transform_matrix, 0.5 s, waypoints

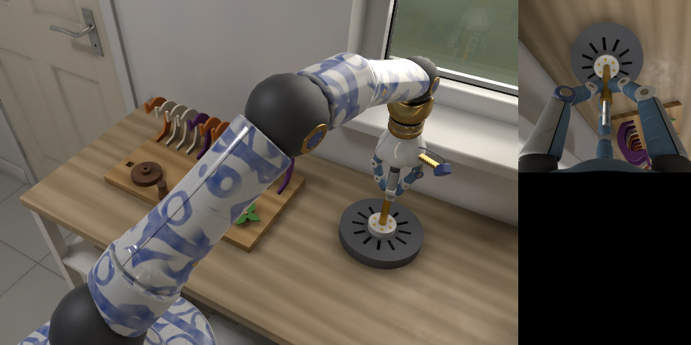R 613 -193 147, 1 -2 -100, -62 79 -3, 13, tips 0 -10 147, 12 7 147, -17 10 147. Base. Camera -86 -327 816, 62 39 -68, 52 -85 -2
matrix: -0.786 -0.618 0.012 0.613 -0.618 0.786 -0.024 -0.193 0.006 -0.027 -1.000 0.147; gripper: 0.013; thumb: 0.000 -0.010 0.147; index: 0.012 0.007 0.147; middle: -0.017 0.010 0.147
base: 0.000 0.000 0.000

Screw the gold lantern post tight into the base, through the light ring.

matrix: -0.915 0.404 0.011 0.614 0.404 0.914 -0.022 -0.193 -0.019 -0.016 -1.000 0.148; gripper: 0.000; thumb: 0.000 0.002 0.140; index: -0.007 -0.002 0.135; middle: 0.001 0.000 0.138
